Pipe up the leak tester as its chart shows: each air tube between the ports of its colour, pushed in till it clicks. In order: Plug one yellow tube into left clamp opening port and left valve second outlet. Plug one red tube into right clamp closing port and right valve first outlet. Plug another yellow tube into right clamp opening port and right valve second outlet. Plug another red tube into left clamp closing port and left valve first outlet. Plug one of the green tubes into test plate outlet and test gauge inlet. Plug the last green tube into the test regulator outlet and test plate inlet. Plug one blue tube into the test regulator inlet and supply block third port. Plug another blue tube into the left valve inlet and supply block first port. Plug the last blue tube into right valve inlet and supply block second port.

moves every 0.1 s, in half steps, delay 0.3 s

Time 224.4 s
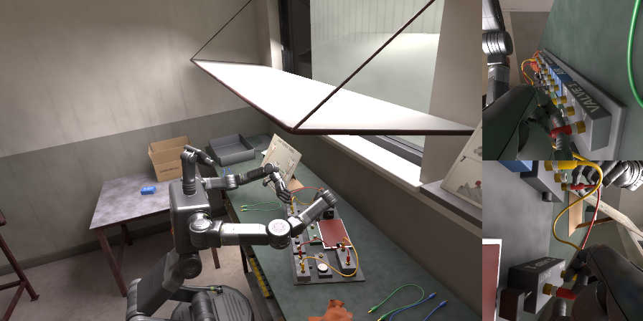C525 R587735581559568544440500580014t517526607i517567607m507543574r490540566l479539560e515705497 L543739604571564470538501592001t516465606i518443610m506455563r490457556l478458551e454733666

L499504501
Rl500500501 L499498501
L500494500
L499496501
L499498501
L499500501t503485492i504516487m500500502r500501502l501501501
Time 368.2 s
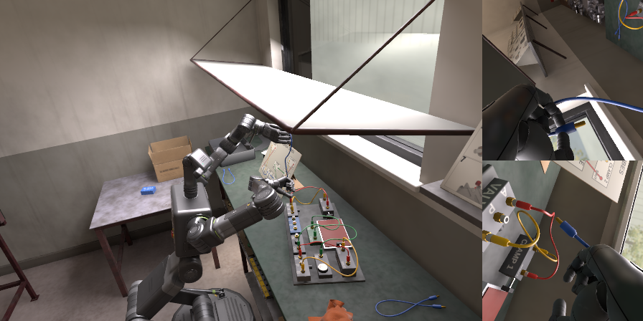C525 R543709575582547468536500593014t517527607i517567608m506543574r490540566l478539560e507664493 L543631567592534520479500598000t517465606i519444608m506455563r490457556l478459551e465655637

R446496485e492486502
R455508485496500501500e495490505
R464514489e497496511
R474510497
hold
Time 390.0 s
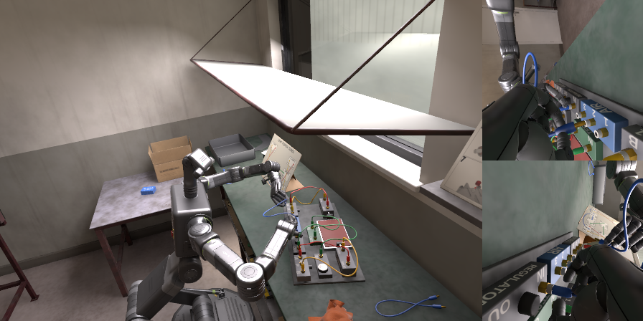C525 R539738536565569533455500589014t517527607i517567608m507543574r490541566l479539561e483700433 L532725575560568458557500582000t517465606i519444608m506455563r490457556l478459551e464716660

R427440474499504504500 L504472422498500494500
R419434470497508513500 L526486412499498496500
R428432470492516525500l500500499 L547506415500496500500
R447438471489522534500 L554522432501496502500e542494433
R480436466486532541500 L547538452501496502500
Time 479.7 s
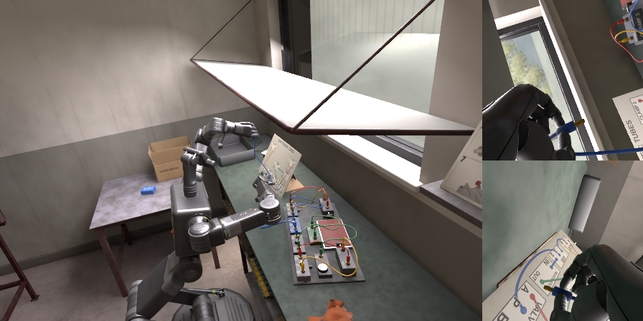C525 R520732652572545553439504579002t517533607i519556609m506544573r491540565l479539559e509701531 L503642628557541571422500563001t519466606i519444608m506455562r490457556l478458551e425654670

Rm500500497l500500498
Rm500500497r499500497l500500498
Rt503522486i504481486m500500499r499500499
Rt502513493i502491493m500500502r500500502l500500501
Rt500502497i499503498m500498504r500499503l500500504
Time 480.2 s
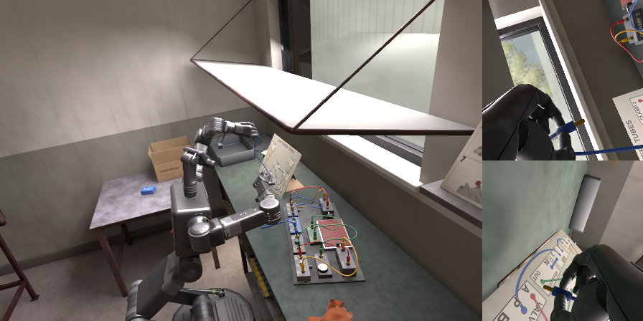C525 R520733652572545553439504579001t518533608i519556608m506544568r490540561l479539555e509701531 L503642628557541571422500563001t519466606i519444608m506455562r490457556l478458551e425654670

Rt500497499i498507499m500500506r500500502l500499503
Ri497508500r500500502l500500502 Lt500491495i502509494
Rm500501502r500500502l500500502
Rt500499500i500501500
Rr500501502
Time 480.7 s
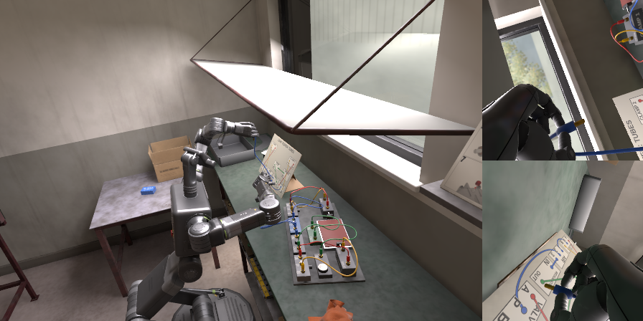C525 R520733652572545553439504579006t518532606i518562607m506543574r490539563l479539558e509701531 L503642628557541571422500563001t519466606i519444608m506455562r490457556l478458551e425654670

R499496498502500499500
R500492500504500495500
R503492500507500493500
R503492500506500491500
R503494500505500494500
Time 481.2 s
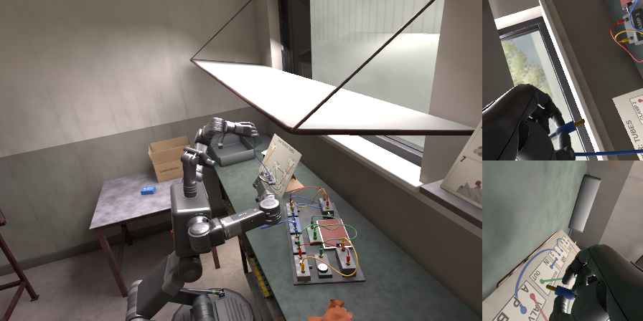C525 R520732652572544554439504579008t518531606i518563608m506543574r490540566l478539559e509701531 L503642628557541571422500563001t518466606i519444607m506455562r490457556l478458551e425654670

R500492500
hold
hold
Rt500505500i500495500
hold
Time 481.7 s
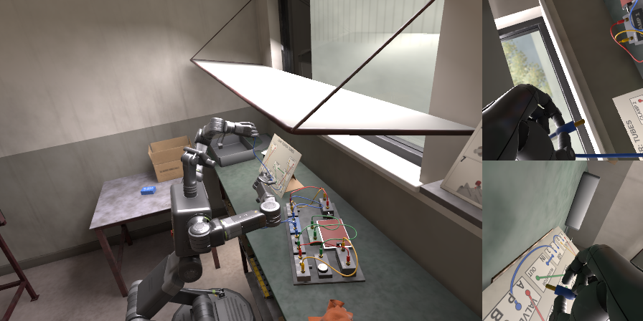C525 R521731653574539555439503579008t518531606i518563608m506543574r490540566l478539559e509704531 L503642628557541571422500563001t518466606i519444607m506455562r490457556l478458551e425654670

Ri501495500
Ri501495500
Rt500501498i501496498
Rt501509494i502489494m500500497r500500497l501501498
Rt502517490i503483489
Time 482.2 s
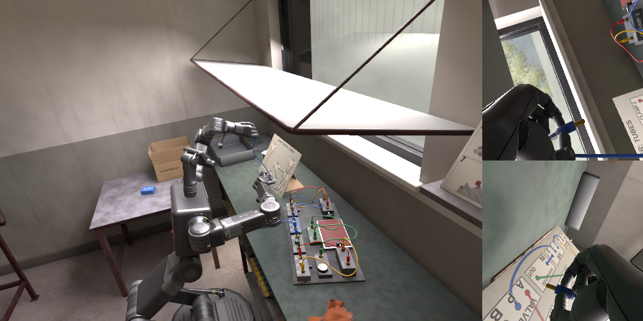C525 R521731653574539555439504579001t518535607i519558608m506543574r490540566l478539559e509704531 L503642628557541571422500563001t518466606i519444607m506455562r490457556l478458551e425654670

Rt501514493i502487492m500500497r500500497l501500497
Rt501511495i501490494m500500497r500500497l500500498
Ri501489494m500500497r500500497l500500498
Rm500500497r500500497l500500498
Rm500500497r500500497l501501498
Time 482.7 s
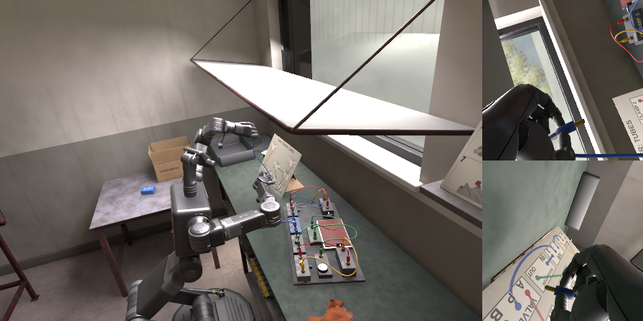C525 R521731653574539555439504579001t517535606i519557608m506544570r490540562l479539556e509704531 L503642628557541571422500563001t518466606i519444607m506455562r490457556l478458551e425654670

hold
Rm500500497r500501497l500501498
Rt501508496i502492496r500501498
Rt500503499i500497499m500500501r500500501l500499500
Rt500499500i500501500l500500501
Rt500498500
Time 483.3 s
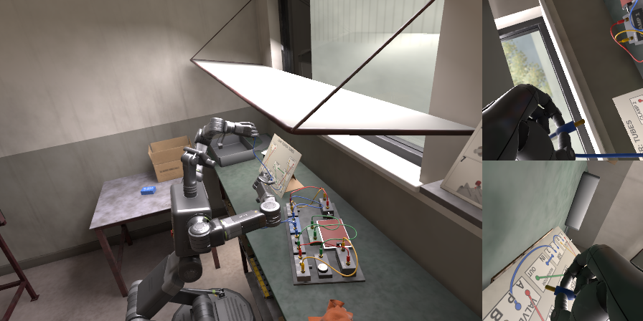C525 R521731653574539555439504579001t517534607i518557609m506544565r491541558l479541553e509704531 L503642628557541571422500563001t518466606i519444607m506455562r490457556l478458551e425654670

Rt500497500i500502499
Rt500497500i499503500
Rt500497500i499506500m500500501r500500501l500500501
Rt500499500i499504500m500500504r500500503l501498503
Ri500502499m500500506r500500504
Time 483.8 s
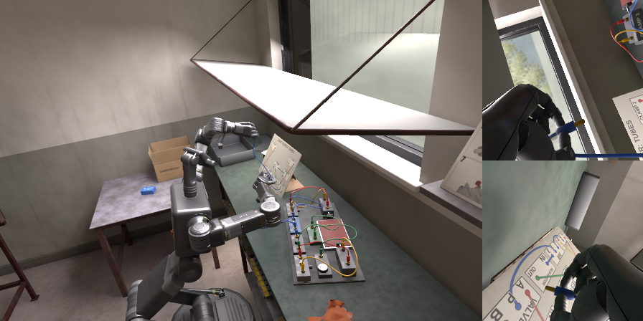C525 R521731653574539555439504579004t517532607i518559608m506544566r491540559l479541553e509704531 L503642628557541571422500563001t518466606i519444607m506455562r490457556l478458551e425654670

Rm500500505r499500504l500498503
Rm500500502r499500503l500500502
R499494498502500496500m500500502l500500502
R499490498504500495500r500500502
R499488498504500495500l500500501
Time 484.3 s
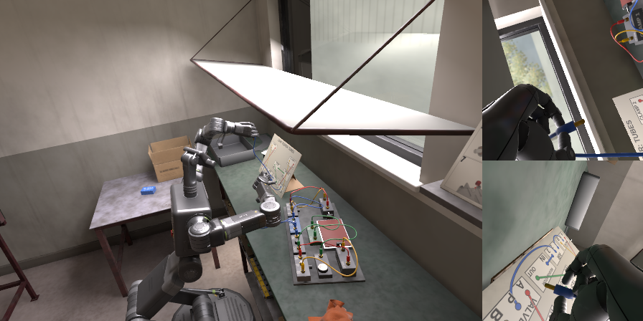C525 R521731653574539555439504579008t517531607i518563608m506543572r490540564l479538557e509704531 L503642628557541571422500563001t518466606i519444607m506455562r490457556l478458551e425654670

R500488500504500495500
hold
Rl500500501
hold
Rt500505500i500495500
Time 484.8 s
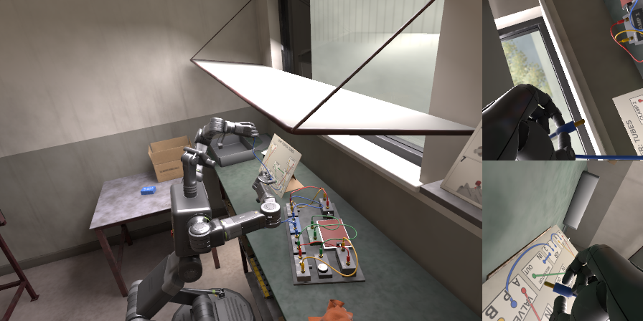C525 R521729653575534556439504579008t517530607i518563608m506543574r490540566l479539559e509705531 L503642628557541571422500563001t518466606i519444607m506455562r490457556l478458551e425654670

hold
Ri500495500
Ri500495500
Rt501502498i501496498l501501499
Rt501510493i502489493m500500498r500500497l501501498
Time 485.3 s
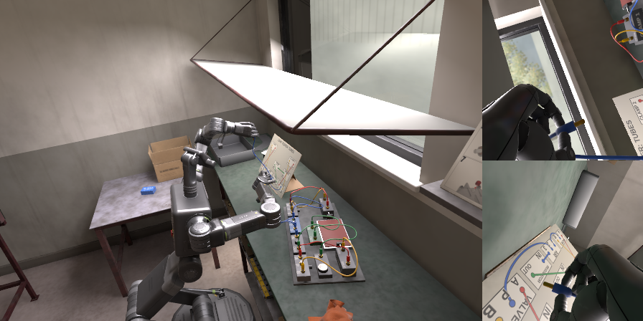C525 R521729654575534556439504579002t517534607i518560608m506543574r490540566l478539560e509706531 L503642628557541571422500563001t518466606i519444607m506455562r490457556l478458551e425654670

Rt502518489i504483488m500500497l501500497
Rt502519488i504482488m500500497r500500497l501500497
Rt502515492i503485491m500500497r500500497
Rt501510495i502489494m500500497r500500497l500500498
Rt501509495i502490494m500500497r500500497l500500498
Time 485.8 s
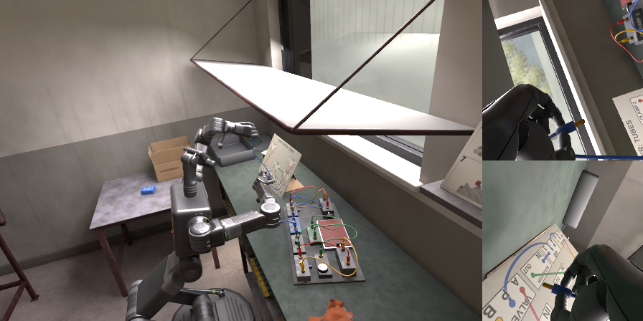C525 R521729654575534556439504579000t518535606i518557608m506543571r490540564l479539557e509706531 L503642628557541571422500563001t518466606i519444607m506455562r490457556l478458551e425654670

Rm500500497r500500497l500500498
Rm500500497r500501497l500501498
hold
Rm500500497r500501498l500501498 B499500499
B493501490
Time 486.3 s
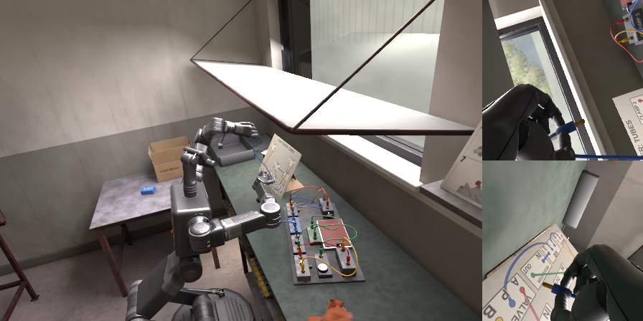C525 R521729654575534556439504579000t518535606i519557608m507543567r490540559l479539554e509706531 L503642628557541571422500563001t518466606i519444607m506455562r490457556l478458551e425654670

R498496497 B482503474
Rm500502499r499501499l500501499 B470505456
B461506443
B456507437
Rr500502499 B457507438
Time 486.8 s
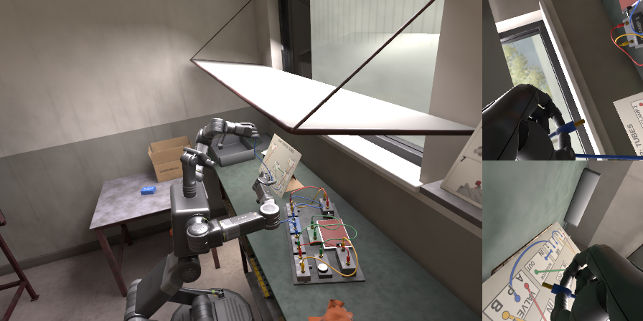C525 R522730647578535552443504582000t518535606i519557608m507544563r490541557l478541551e501705523 L503642623561542568426500567001t518466606i519444607m506455562r490457556l478458551e426654668

B461507443
B471505457
B483503474
hold
hold
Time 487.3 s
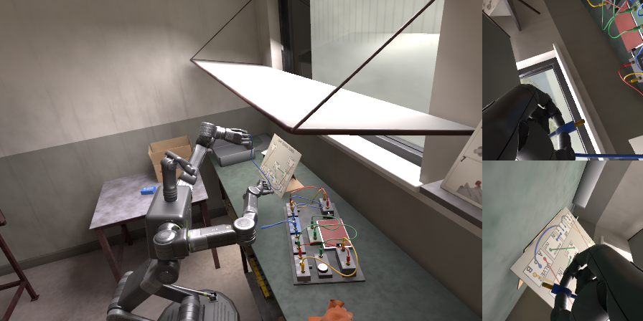C525 R517729619587534535462504592001t518535606i519557608m507545563r490543556l478542551e473705503 L493641599574541553441500581001t518466606i519444607m506455562r490457556l478458551e430654660

hold
hold
hold
hold
hold
